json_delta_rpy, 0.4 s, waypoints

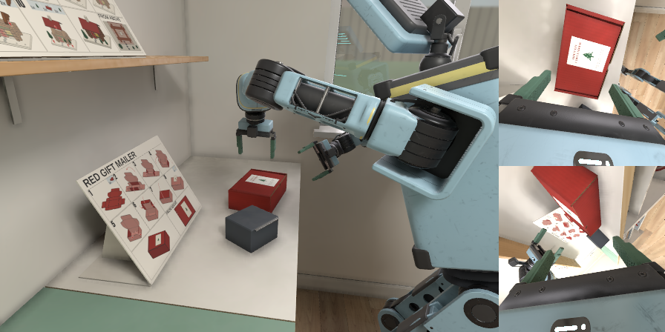R 482 -145 124, 31 91 -28, -56 -6 -82, 110. L 592 53 199, 6 -16 -99, -95 -32 -1, 110. Base. Camera -56 930 535, 58 -74 -34, -79 -62 2

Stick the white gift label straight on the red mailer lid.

{"done": true}
